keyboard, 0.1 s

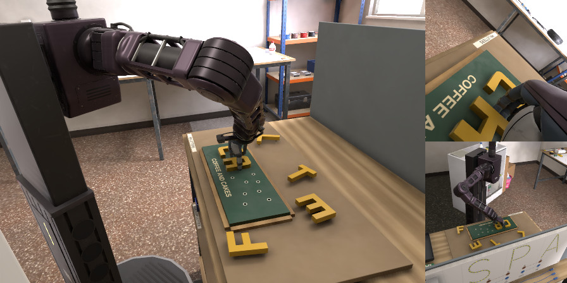R 44 443 736, 0 100 0, -20 0 98, 54, tips 12 4 104, 16 71 106, 3 71 105, -11 71 102, -24 66 92. Base. Camera 1341, -3 45 89, 100 7 0

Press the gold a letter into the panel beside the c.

> r8 s1 z20 thumb 0 -5 -1 index 1 5 0 middle 0 5 0 ring 0 4 0 little 0 4 0
